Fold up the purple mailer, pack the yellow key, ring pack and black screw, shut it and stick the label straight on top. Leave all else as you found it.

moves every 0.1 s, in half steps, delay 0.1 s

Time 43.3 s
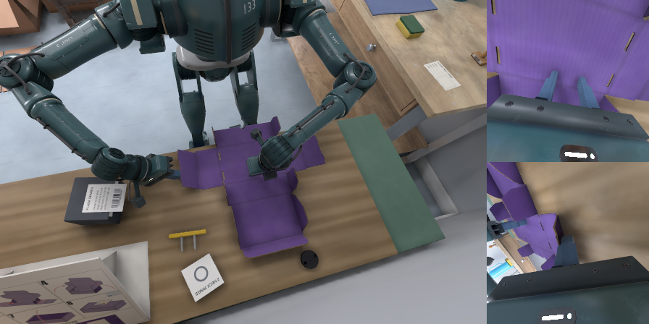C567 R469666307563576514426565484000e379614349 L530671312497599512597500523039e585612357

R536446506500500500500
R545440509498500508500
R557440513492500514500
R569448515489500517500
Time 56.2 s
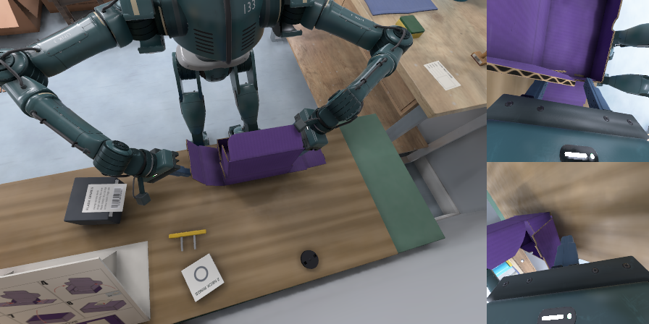C567 R474657307560579513423562482000e382607345 L550656329461592492480500598065e619609390

R545462509493500501534
R545478509488500498500
R546490507485500494532
R550504505484498487500
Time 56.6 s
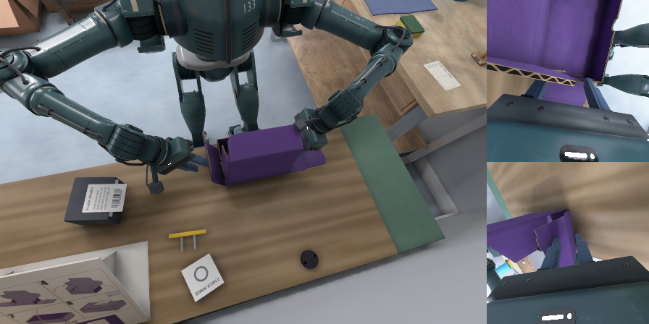C567 R483650309560579508423560479029e385604342 L550656329461592492480500598065e619609390

R553516504484498480522e506514494
R548528504482498479500e504516497
R543534505480496482503
R530534507481498489500
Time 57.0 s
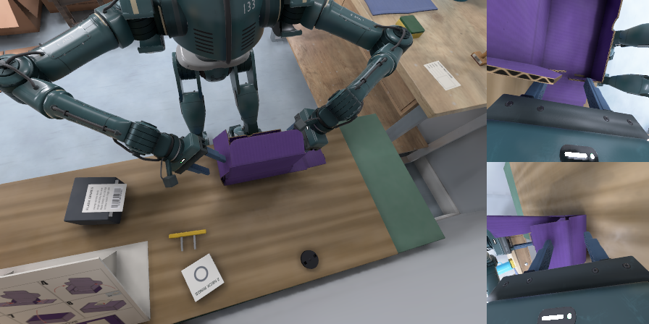C567 R494653310572570498433567468060e387606340 L550656328461592492480500598066e619609390

R517528511483500498493
R518522512483500507500
R522516510481504514491
R513514505479510525500
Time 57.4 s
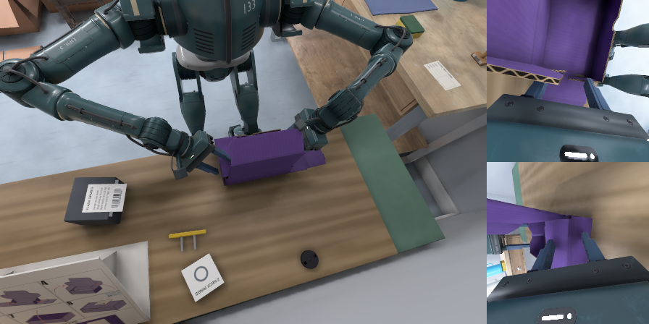C567 R499657312573568488434563459048e388608339 L550656328461592492480500598065e619609390

R501514498479516534487
R497518494478520540500
R496522491477524542493
R498528492478526540500
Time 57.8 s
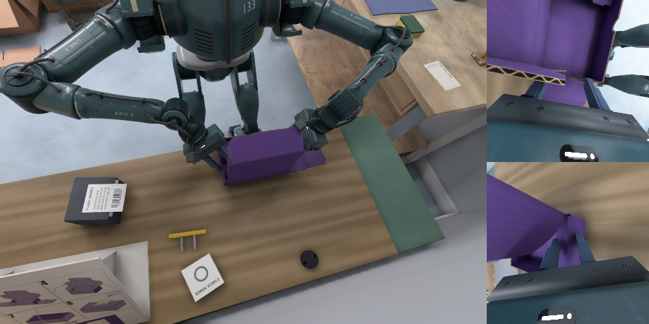C567 R500659312551579466416537460031e396604333 L550656328461592492480500598065e619609390

R499530493480526541500
R499526493481526540500e604484461
R498522495483526536500
R493518492487524532500
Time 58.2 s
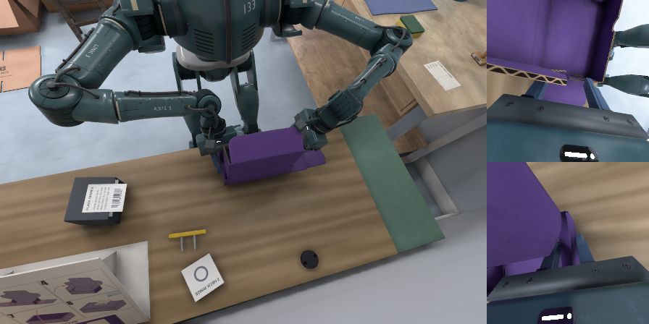C567 R500663311519582446404505474031e416601324 L550656328461592492480500598065e619609390

R489514492494520528492
R488510493499510515500
R489508494502500501490
R491508495503496495490
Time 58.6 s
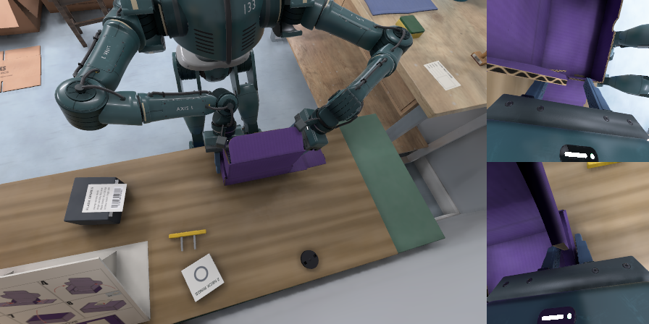C567 R499665310502581441402491484028e429600321 L550656328461592492480500598065e619609390

R491506495503494495490
R490504497501494494490
R490502497501496494490
R489502494501500498491
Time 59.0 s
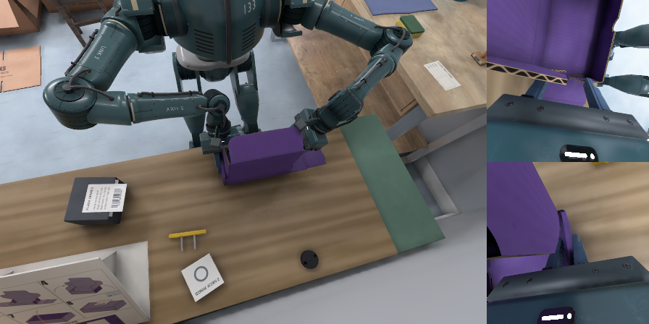C567 R499665310512582443402499478017e423601322 L550656328461592492480500598065e619609390

R491502495501500503492
R491502495501500503493
R493502496501500503493
R493500496501502503493
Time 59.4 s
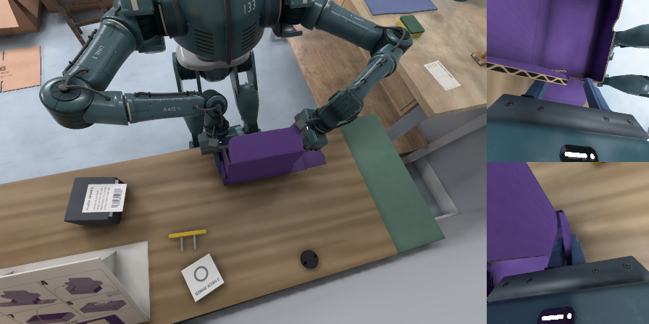C567 R498665310513582444402500478012e421601323 L550656328461592492480500598065e619609390

R493500496501502503494
R495502497499500502494
R496502495499500502495
hold
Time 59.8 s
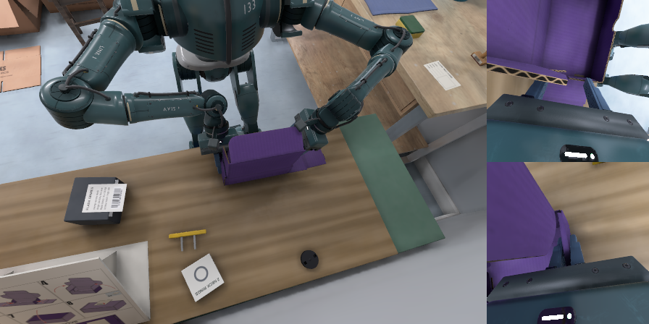C567 R498665310512582444402500478010e421601323 L550656328461592492480500598065e619609390

hold
R499496497502500501510
R501490498501498498521
R509488500508490486500
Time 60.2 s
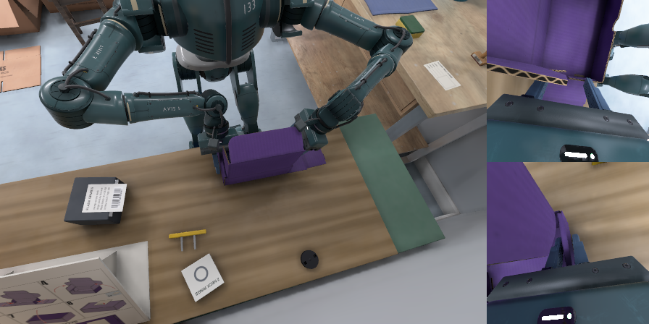C567 R498664310512582444402500478024e421601323 L550656328461592492480500598065e619609390

R512490502512484479504
R509504500502496496500
R504514497491514520500
R497516496490522531500
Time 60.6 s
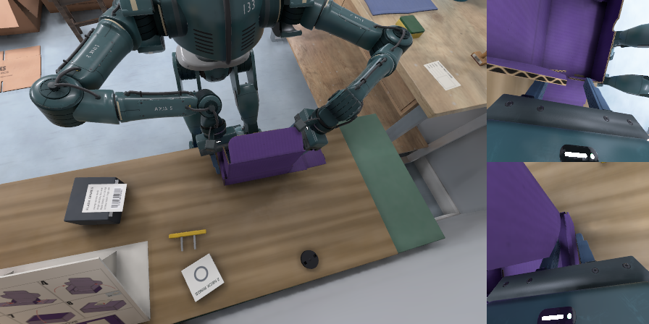C567 R499663310521583448404508473032e417601324 L550656328461592492480500598065e619609390

R492512493493518526491
R491506495
R495504497500500500490
R495504497501496494500
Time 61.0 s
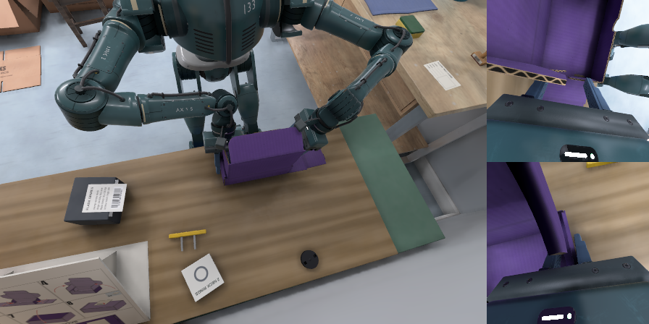C567 R498665310502581442402491484024e429600321 L550656328461592492480500598065e619609390

R496504498503494490490
R494502499502494492500
R494502499501494494492
R495500497501498498492
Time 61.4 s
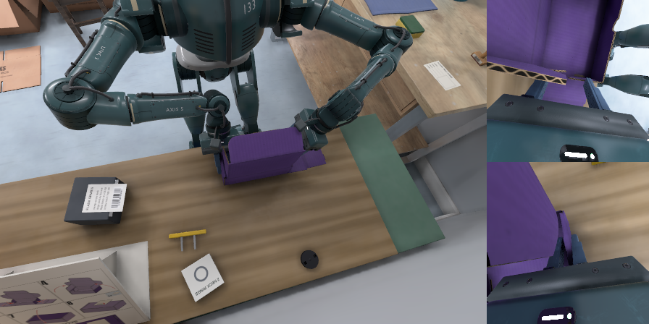C567 R498665310510582443402498480015e423601322 L550656328461592492480500598065e619609390

R495500497500500500493
R495500497499500502494
R496502498499500502495
R496500498499500502495
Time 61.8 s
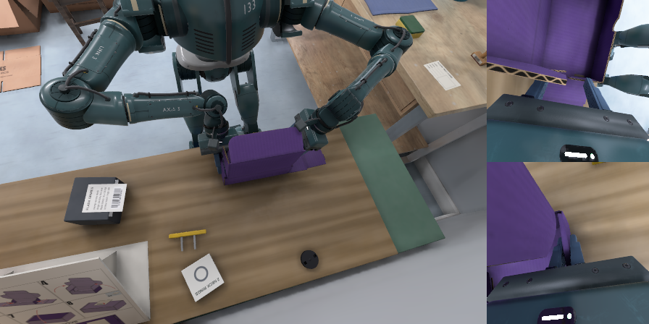C567 R498665310512582444402500478010e421601323 L550656328461592492480500598065e619609390

hold
hold
hold
hold
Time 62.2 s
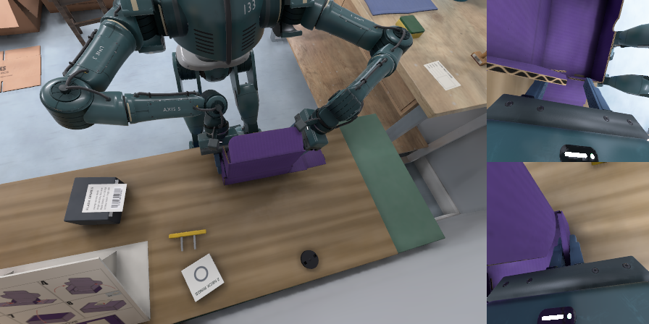C567 R498665310512582444402499479009e421601322 L550656328461592492480500598065e619609390

hold
R497508496500500500506
R497514496
R496524498
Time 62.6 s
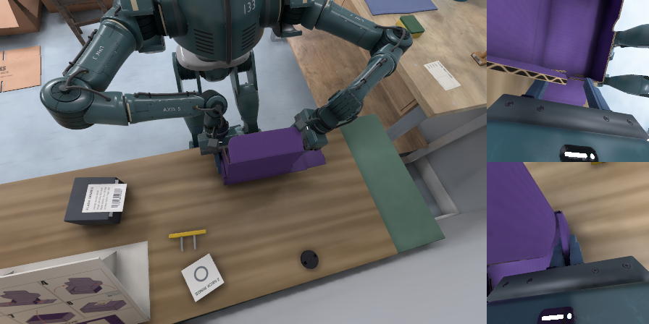C567 R498665310512582443402500479009e421601323 L550656328461592492480500598065e619609390

R496536498 L504514497
R496544498 L507496499
R496548498 L516472500501500498496
R497546496500498500500 L539448499497504496500e512474520
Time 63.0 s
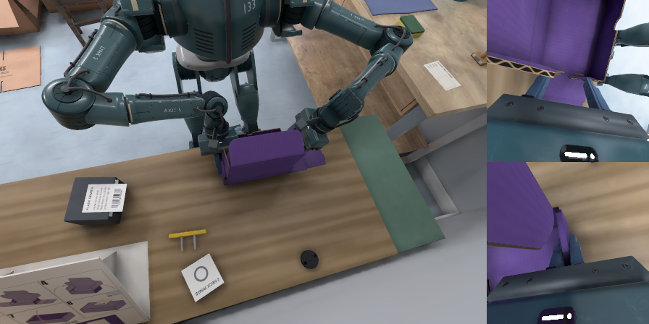C567 R497666310511582444402499479009e421602322 L551655329461592492480500598064e619609390

R497542496497498501506 L564442499497514494496e512472527
R498532495 L569462499491534488500e512484525
R498524495 L558488498485552482496e505494512
R499522493 L551500498484560480500e504494509
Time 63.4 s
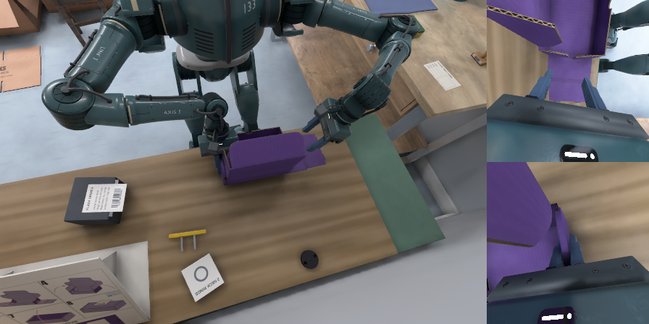C567 R497668310511584447402499479010e421602322 L564645330466594493498507600053e621605395

L553504499486562481496
L553510499488562480500
L551516498488564480496
L547520501490564481500
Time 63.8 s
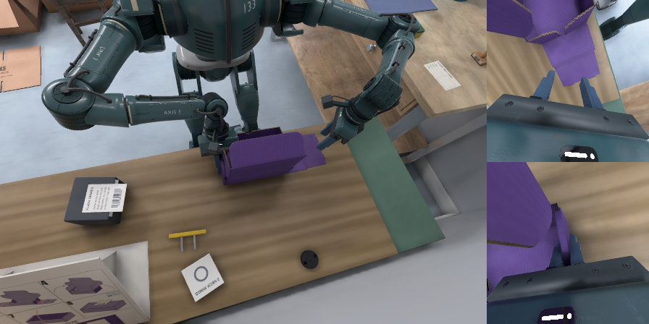C567 R497668310511584447402499479009e421602322 L575646330478598496545514588045e622604397

L546524503492564482496
L545528504494566481500
L544532503496566482496e504502505
L538534505501564482500e502502505
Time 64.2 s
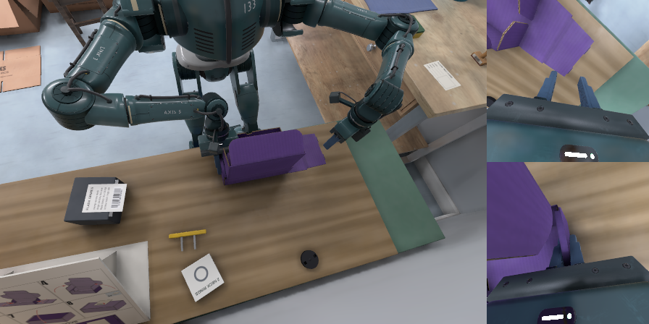C567 R497668310511584447402499479009e421602322 L584650331489599497579510560041e623606398

L534534505501560485496e503502504
L520522502501538489500
L507508499500512496496
hold
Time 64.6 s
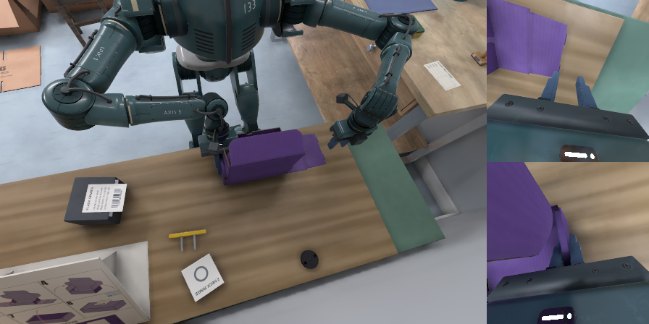C567 R497668310511584447402499479009e421602322 L591656332500600500597500523029e623606399

L499502497500500500496
hold
L499500497500500500496
hold
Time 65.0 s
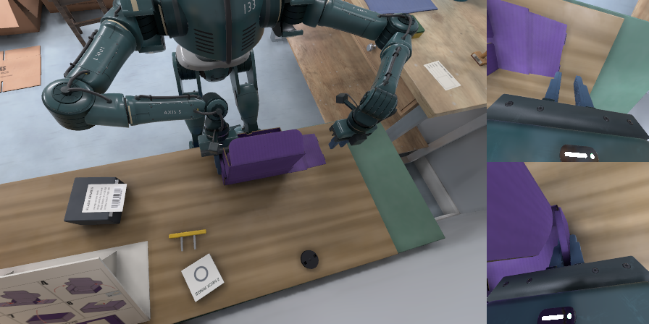C567 R497668310511584447402499479009e421602322 L591656332500600500597500523025e623606399

L501502498500500500496
hold
L501502498502500501496
hold
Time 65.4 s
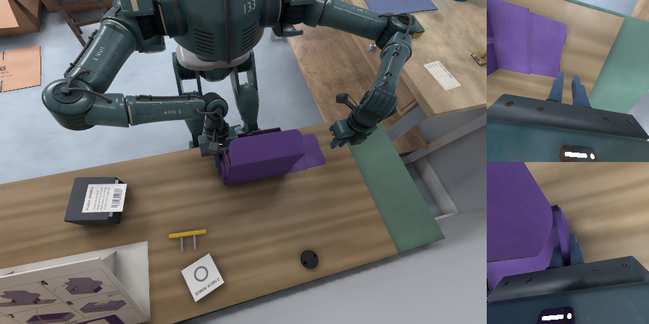C567 R497668310511584447402499479009e421602322 L591656332500600500597500523014e623606399

L499502497500500500497
hold
L500502500500500500497
hold
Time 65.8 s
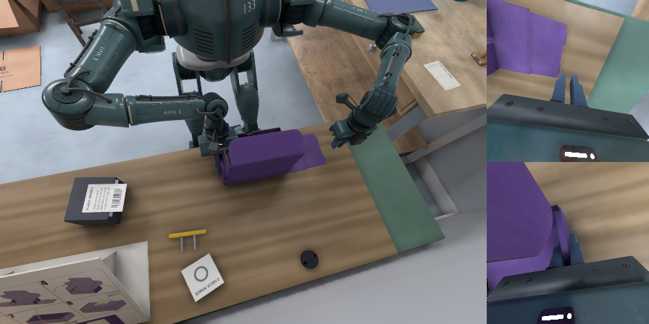C567 R497668310511584447402499479009e421602322 L591656332500600500597500523006e623606399

L501502498500500500497
L500514496500500500495
L501550494
L503578495
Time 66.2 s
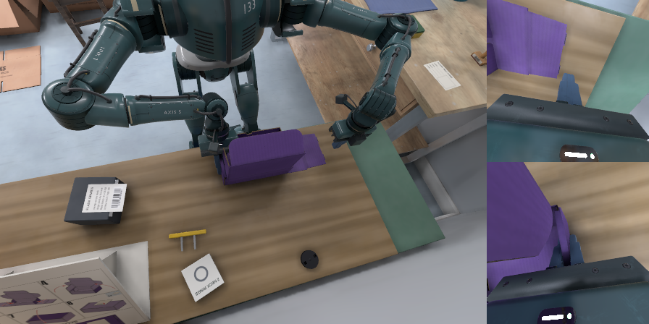C567 R497668310511584447402499479009e421602322 L591659332500600499597500523000e623606399

L502572496
L497552496
L489526494500502500500
L485508494
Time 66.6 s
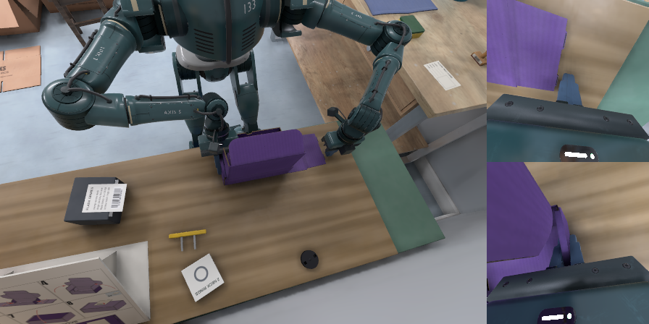C567 R497668310511584447402499479009e421602322 L591672332501600500597499523000e623611399

L481506494
L481502494500500504500
L484496496499500511500
L486488497496500523500
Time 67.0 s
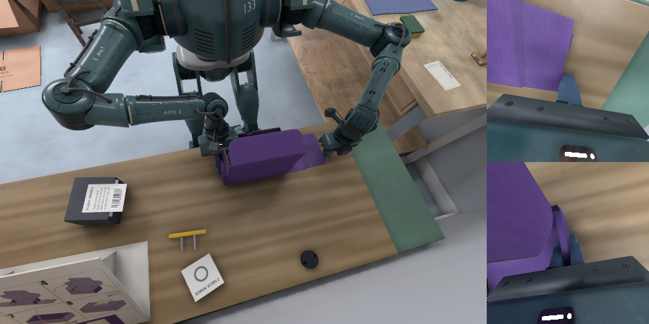C567 R497668310511584447402499479009e421602322 L589672331500600500597500522000e622612397

L482482495492500539500
L476482494490500552500
L467482493486502559500
L456482492487502561500e508508532
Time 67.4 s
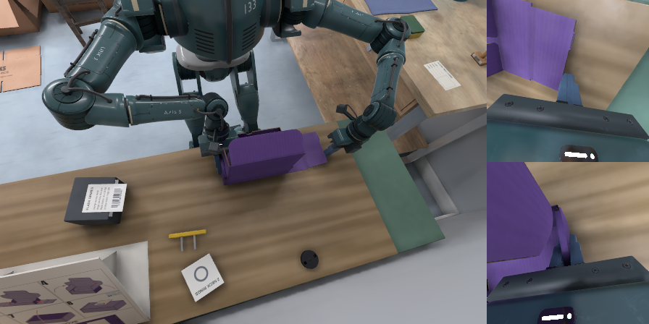C567 R497668310510584447402499479009e421602322 L588668331472596493593529523000e624613404

L444486490488502560500
L436488488490504552500
L437486490495504534500
L441482491499504518500
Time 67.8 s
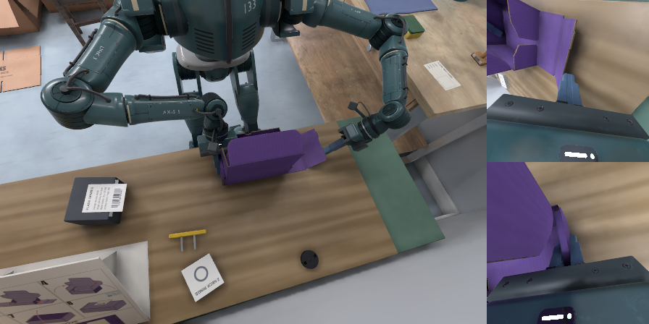C567 R497668310510584447402499479009e421602323 L581663329439578485576563517000e626614411

L463450489499500502500
L457438488498500495512
L450444487499500490500
L449458486495500488536
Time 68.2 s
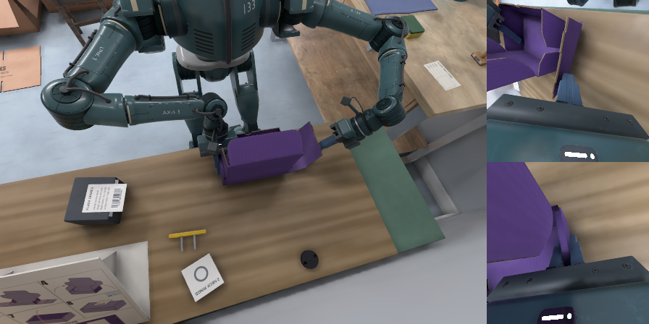C567 R497668310510584447402499479009e421602323 L571653327439577485576563517003e625614408

L450472484488500493500
L451488485481500501535e498496495
L450506484477502508500e501504503
L451518482475504512525
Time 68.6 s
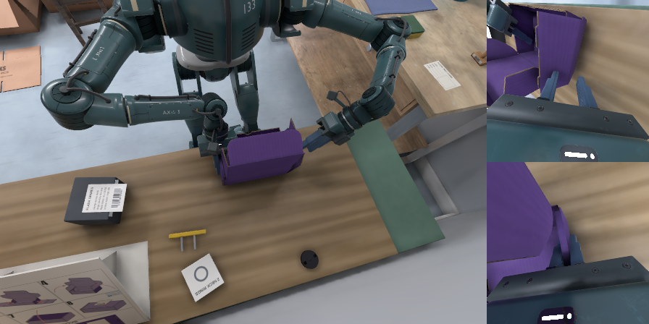C567 R497668310510584447402499479009e421602323 L560648324441577476578562510040e624612404

L459528484476504510500
L464534487477502508505
L472532496478502502500
L481526501482500495493
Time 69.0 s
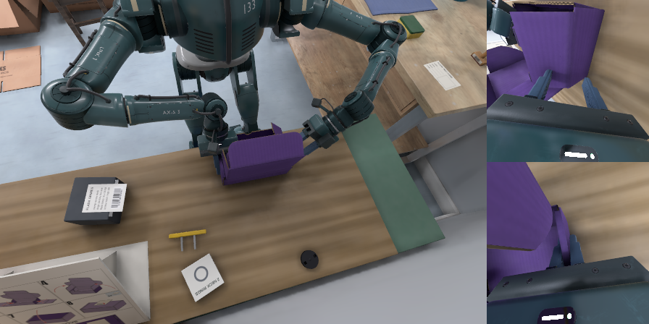C567 R497668310510584447402499479009e421602323 L551652321435567464573568496058e624616405

L478522502487498486500
L479518500490496476491
L488514498493490467500
L500516496496484457487
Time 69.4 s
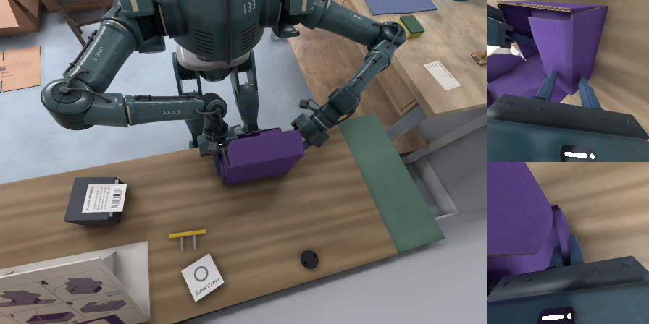C567 R497668310510584447402499479009e421602323 L547655321445570455581558492043e624616405

L507520495496478452500
L507522495496476452500
L506526494498476453497
L507528492497474455500
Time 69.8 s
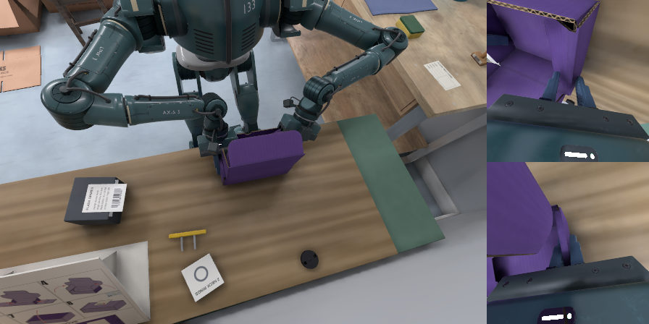C567 R497668310510584447402499479009e421602323 L548658320480582446596527505029e621614395

L505530491498472458503
L507526492502474460500
L512520495503476465500
L515512497503482474491
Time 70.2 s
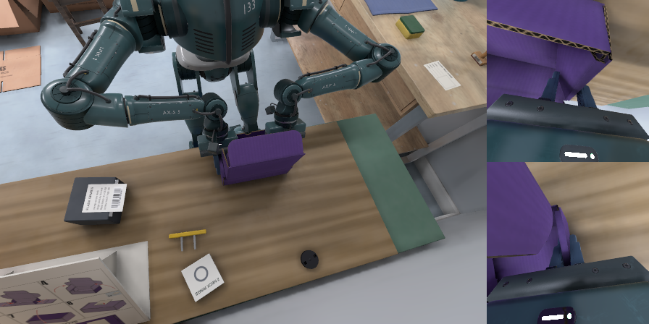C567 R497668310510584447402499479009e421602323 L548663319515582445597498524032e611615378

L514506499
L512502500502500501484
L512502500501504507500
L510506499501506507490
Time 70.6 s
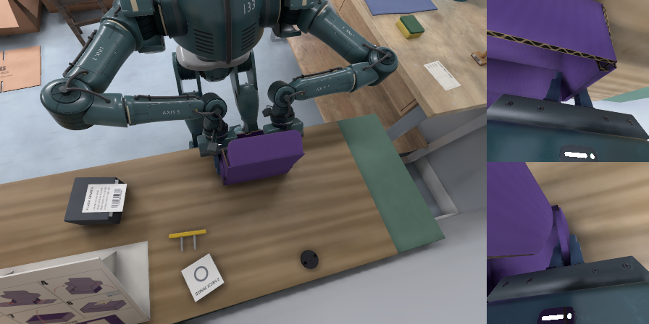C567 R497668310511584447402499479009e421602323 L550663320520581445596494527021e608615375

L507504499502506505500
L507504499503504504492
L507502499502502501493
L505502498503500499494
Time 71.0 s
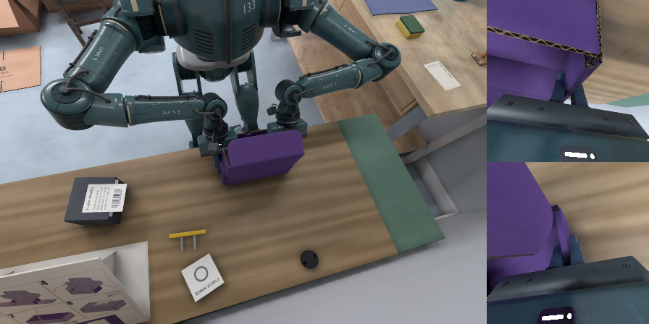C567 R497668310511584447402499479009e421602323 L550663320513581443597500523010e612615380

L504504497503500499495
L504504497503500499495
hold
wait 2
L504510497502500501506
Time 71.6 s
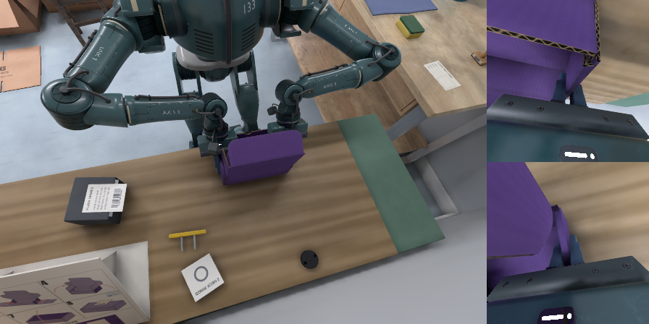C567 R497668310511584447402499479009e421602323 L551663320514581444597499523009e612615380

L504518497e498496499
L503528499e501506503
L503538499e497514501
L503542499503500499506e499520502
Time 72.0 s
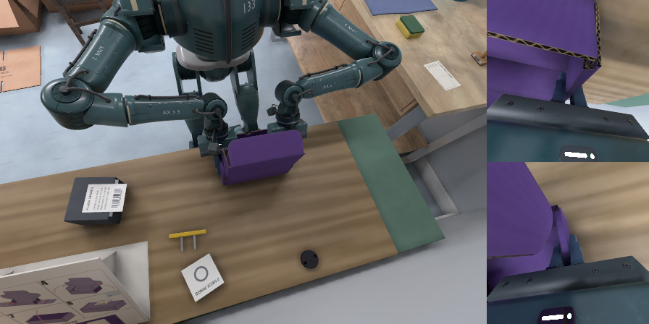C567 R497668310511584447402499479009e421602322 L551664320514581443597499523010e612615380

L503542499e499518502
L504538497
hold
L505526496
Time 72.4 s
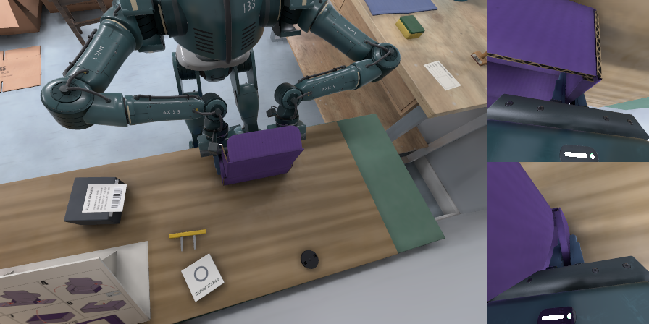C567 R497668310511584447402499479010e421602322 L551667320514583446597499523010e611616379

L505518496
L505516496
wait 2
R503522495492500498521 L505516496496502500490
hold
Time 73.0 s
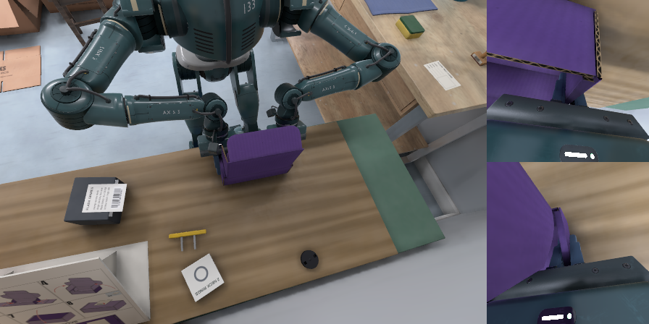C567 R497668310511584447402499479009e421602322 L551667320514583446597499523009e612616379

hold
hold
hold
hold
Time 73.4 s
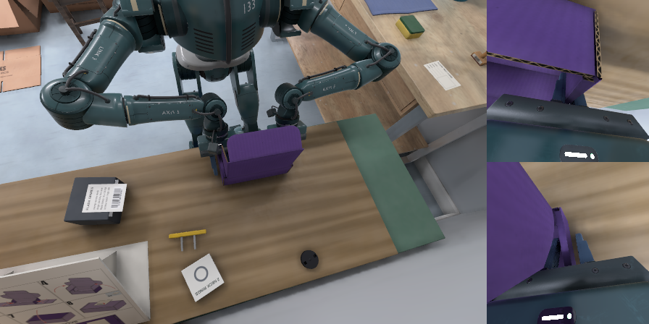C567 R497668310512584447402500478030e420602323 L551667320513583446597500523009e612616380

R502504505488500498510 L505518496
R503476524485500499500 L505522496
R504448534480500496500 L505524496
R502426522472500494500e513462501
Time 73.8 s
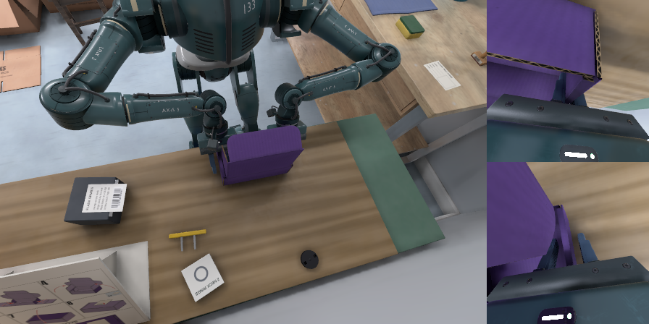C567 R497666313512583445402500478041e421602322 L551667320513583446597500523009e612616380

R500426504469500494500
R504434489465500492500
R509450466470500493500 L505524496496500498500
R514468441478500495500
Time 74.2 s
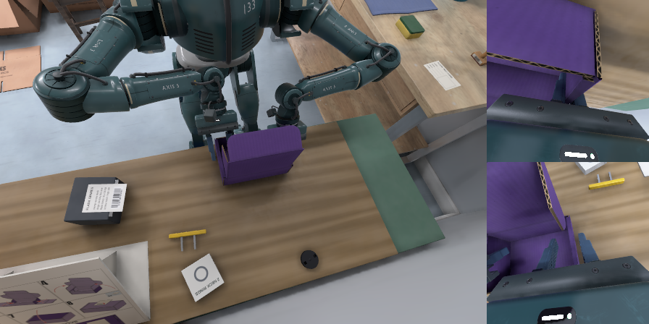C567 R497651316516570430403500478040e423594323 L551667320513583446597500523009e612616380

R514482433488502498500
R512490440
R513498452
R511506456
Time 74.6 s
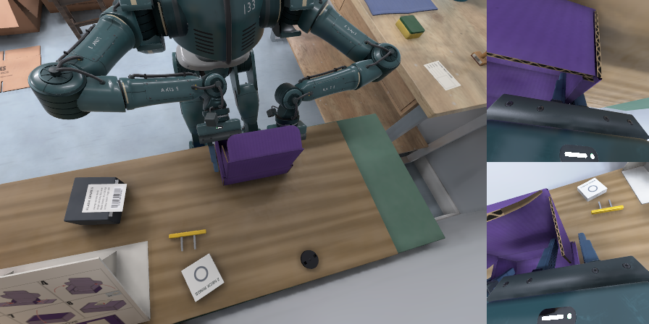C567 R500644304517559421402500479040e422593323 L551667320513583446597499523009e612616380

R509514459
R508522465
R505522473500500500500 L505522496496500498521
R503516486 L505518496
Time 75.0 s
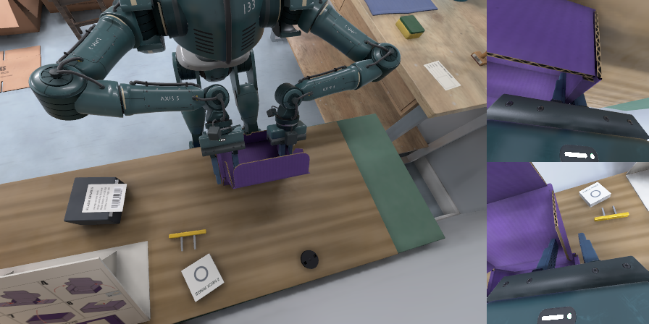C567 R502646295518558421402500478040e422594323 L551667320513583446597500523009e612616380

R500506500 L503510499496500498530
R496494516 L501498503
R492488532 L499476511
R488490546 L497450521494502499500
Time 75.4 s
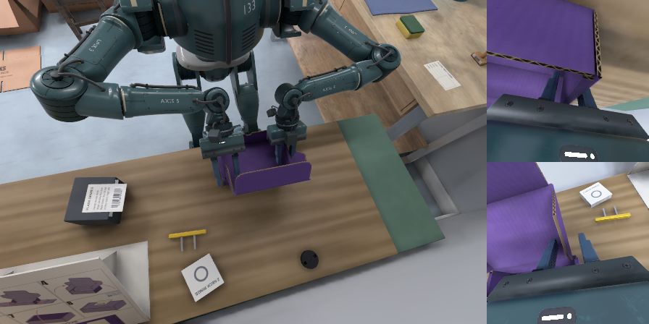C567 R502646295518558421402500478041e422594323 L551667320514583447597499523033e612615379

R483484559505500503500e501478503 L496436528
R478472573518500505500 L495432529
R471464578528500506500 L500436530
R464466569533500507500 L511442529
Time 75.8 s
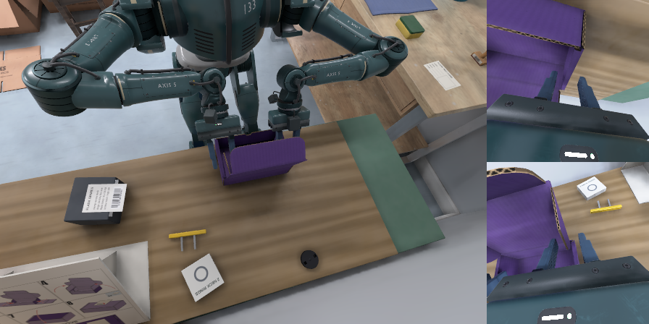C567 R499641308517563424402500478040e421590324 L550654326513582444597499522040e613609381

R453470552533500507500 L532450529503500499500
R436474533532500508500 L555456533507500499500
R442482518524500506500 L552468526
R471492507 L526486512
